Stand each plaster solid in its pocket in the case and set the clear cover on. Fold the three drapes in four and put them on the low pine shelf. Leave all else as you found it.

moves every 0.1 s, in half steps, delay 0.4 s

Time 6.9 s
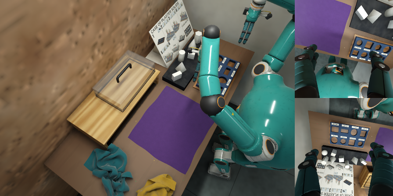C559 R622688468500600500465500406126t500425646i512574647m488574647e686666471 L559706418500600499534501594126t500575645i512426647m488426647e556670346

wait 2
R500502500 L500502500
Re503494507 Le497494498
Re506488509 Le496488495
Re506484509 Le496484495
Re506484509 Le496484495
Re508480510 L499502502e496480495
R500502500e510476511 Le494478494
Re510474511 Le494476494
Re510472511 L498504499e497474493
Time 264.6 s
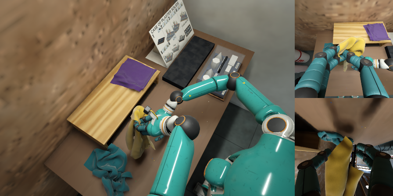C559 R495751346444556439580515441064t500459646i512540647m488540647e599708399 L488672327440571538558506581000t500504645i512492648m488502644e502620233

hold
hold
Rt500505500i500495500m500495500
hold
Rt500505500i500495500m500495500
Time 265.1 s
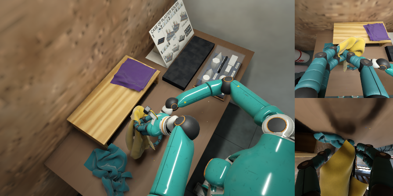C559 R490756340444556439580515441064t500459646i512540647m488540647e593711396 L488672327440571538558506581000t500504645i512492648m488502644e502620233

Rt500505500i500495500m500495500
Rt500505500i500495500m500495500
Rt500505500i500495500m500494500
Rt500505500i500494500m500494500
Rt500505500i500494500m500494500
Rt500505500i500494500m500494500
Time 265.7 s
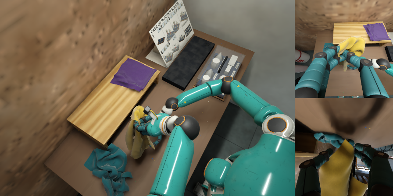C559 R490756340444556439580515441053t500464646i512535647m488534647e593711396 L488672327440571538558506581000t500504645i512492648m488502644e502620233

Rt500505500i500494500m500494500
Rt500505500i500494500m500494500
Rt500505500i500494500m500494500
Rt500505500i500494500m500494500
Rt500505500i500494500m500494500
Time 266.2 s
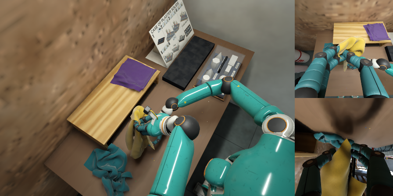C559 R490756341444556439580515441037t500472646i512526647m488526647e593711396 L488672327440571538558506581000t500504645i512492648m488502644e502620233

Rt500505500i500494500m500494500
Rt500505500i500494500m500494500
Rt500505500i500494500m500494500
Rt500505500i500494500m500494500
Rt500505500i500494500m500494500
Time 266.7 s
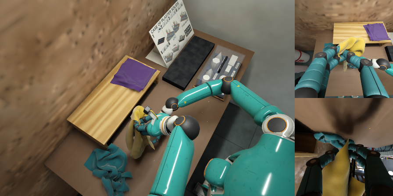C559 R490756341444556439580515441021t500480646i512518647m488517647e593711396 L488672327440571538558506581000t500504645i512492648m488502644e502620233

Rt500505500i500494500m500494500
Rt500505500i500494499m500494499
Rt500505500i500494499m500493499
Rt500506499i500494499
Rt500503499i500497499m500498499
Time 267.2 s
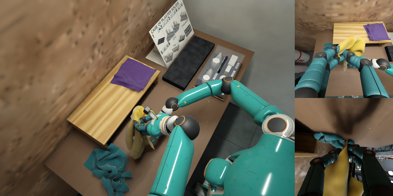C559 R490756341444556439580515441006t500486646i512510647m488510647e593711396 L488672327440571538558506581000t500504645i512492648m488502644e502620233

Rt500513494i500490495m500490495
Rt500522488i500482491m500483491
Rt500528484i500478488m500477488
hold
Rm500480489
hold
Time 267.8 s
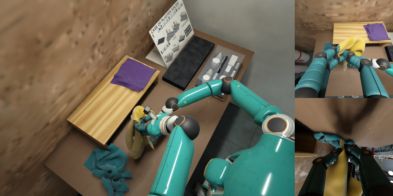C559 R490756340444556439580515441000t500490647i512506648m488505648e593711396 L488672327440571538558506581000t500504645i512492648m488502644e502620233

Rt500521487
hold
hold
hold
hold
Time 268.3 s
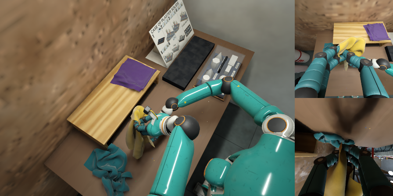C559 R490756340444556439580515441000t500496644i512501646m488502646e593711396 L488672327440571538558506581000t500504645i512492648m488502644e502620233

hold
hold
hold
hold
hold
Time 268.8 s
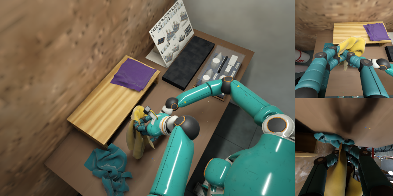C559 R490756341444556439580515441000t500496644i512501646m488502646e593711396 L488672327440571538558506581000t500504645i512492648m488502644e502620233

hold
hold
hold
hold
hold
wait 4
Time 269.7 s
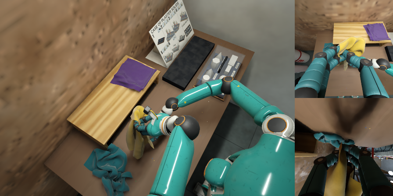C559 R490756341444556439580515441000t500496644i512501646m488502646e593711396 L488672327440571538558506581000t500504645i512492648m488502644e502620233

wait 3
R505484508 L498500497
R512466516501502502500e515472516 L495500492
R520446523502502503500e526460522 L491500487
R523432528500502504500e533456522 L489500483
R525426532500502504500e537456521 L488500481
R525428532502502503500 L488502481
